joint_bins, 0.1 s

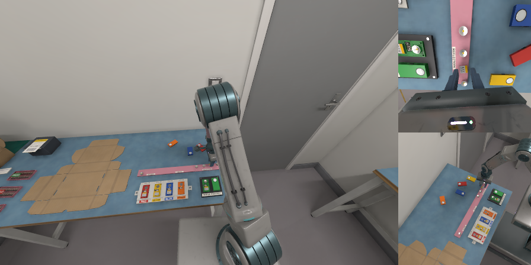R joints -24 35 -21 122 27 27 62, 478 47 40, 0 0 -100, 98 17 0, 29. Torso joints 537. Base. Camera 6 145 734, 73 -4 -68, -5 -100 0

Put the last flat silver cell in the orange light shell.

129 129 129 128 128 127 127 66 128 128 128 128
